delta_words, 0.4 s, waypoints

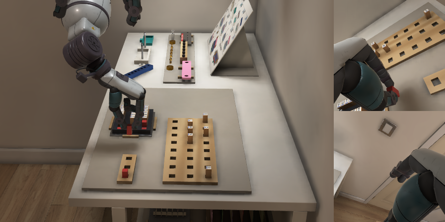R -132 247 900, 0 100 0, 98 0 -21, 119, tips 21 -14 152, 30 130 154, 6 130 155. L -114 681 1270, 1 100 1, -100 1 -7, 1, tips 21 -43 153, 24 -72 155, 9 -55 79. Camera 768, 0 45 89, 100 1 0

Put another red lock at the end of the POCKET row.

R up 1 tipaway 0i500500500m500500500 L right 1 down 8 away 74 ccw 1 close 1t501490497i502510497m500500500
